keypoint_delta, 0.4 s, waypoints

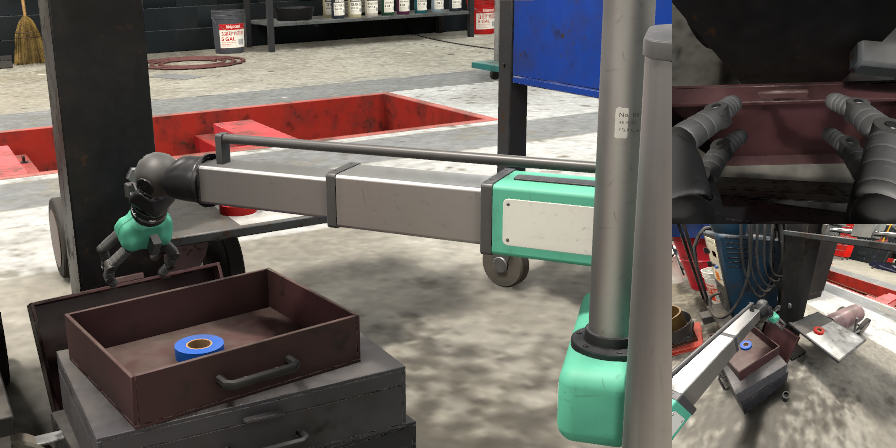R -375 526 1586, -33 79 51, 84 0 54, 75, tips 19 -45 147, 18 45 147, -18 46 147, -18 -45 147. Camera 827, -1 28 96, 100 3 0

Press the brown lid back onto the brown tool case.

R501523499494497500502498505t500500500i500500500m500500500r500500500
